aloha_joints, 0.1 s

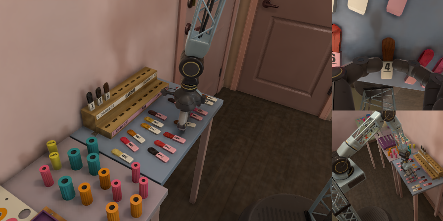R joints 6 60 -2 110 -11 10 100, 630 -98 809, 0 -7 -100, -10 -99 7, 16, tips 0 -21 158, 30 125 157, 0 18 160, -30 124 157. Torso joints 678. Camera 582 703 1464, 13 -79 -60, -98 -19 5
[0.099, 1.045, -0.044, 1.922, -0.197, 0.172, 1.742, 0.10, 0.000, -0.021, 0.158, 0.030, 0.125, 0.157, 0.000, 0.018, 0.160, -0.030, 0.124, 0.157, 0.678]

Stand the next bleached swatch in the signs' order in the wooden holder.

[0.072, 1.044, -0.065, 1.924, -0.193, 0.174, 1.754, 0.00, 0.000, -0.020, 0.157, 0.030, 0.119, 0.162, 0.000, 0.015, 0.158, -0.030, 0.119, 0.162, 0.678]
